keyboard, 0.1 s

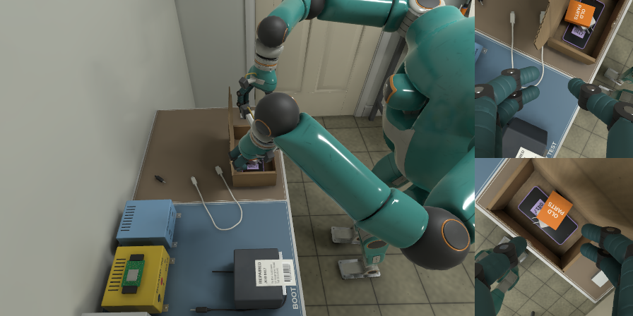R 25 561 656, -19 97 -13, -72 -5 70, 57, tips 0 -38 146, 12 37 147, -12 37 147. L 10 520 444, -17 91 39, 92 0 40, 30, tips 0 24 145, 12 -23 147, -12 -23 147. Base. Camera 763, -3 76 65, 100 5 0

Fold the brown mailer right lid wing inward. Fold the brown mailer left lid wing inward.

R> d7 r11 w19 k1 q5 x21 thumb 0 4 0 index 0 -4 0 middle 0 -4 0 L> a14 f6 w14 k1 e7 l1
